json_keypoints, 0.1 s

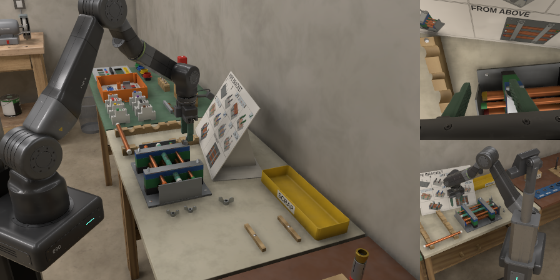R 240 525 106, 0 0 -100, 72 -69 0, 60. Base. Camera 851 -603 724, -37 81 -45, 91 42 2
{"arm": {"points": [240.0, 525.5, 226.2, 211.3, 553.2, 106.1, 269.3, 497.6, 106.3]}, "base": [0.0, 0.0, 0.000]}

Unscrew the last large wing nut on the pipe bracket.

{"arm": {"points": [214.4, 519.3, 226.4, 185.8, 547.2, 106.4, 243.5, 492.0, 106.4]}, "base": [-0.2, 0.1, 0.000]}
